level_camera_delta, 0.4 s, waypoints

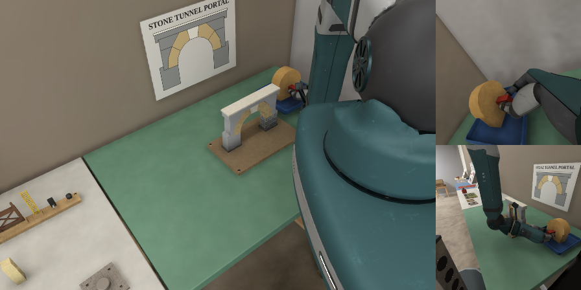R 203 612 876, -51 34 79, 85 4 53, 2, tips 15 35 123, 16 59 125, 6 45 63. Base. Camera 655, -4 69 73, 100 5 0

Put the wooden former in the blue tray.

R500508499500500500498t505530486i506468484m500499501 B500500500
